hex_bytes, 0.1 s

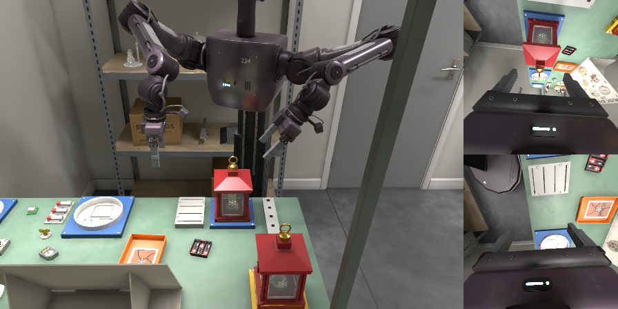R -223 558 945, 0 100 0, 3 0 -100, 110. L 112 512 914, -61 79 -2, 3 0 -100, 96. Base. Camera 1676, 1 51 86, 100 -2 0

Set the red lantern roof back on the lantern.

8008008008008008000078727FF7A3800800800002800800800
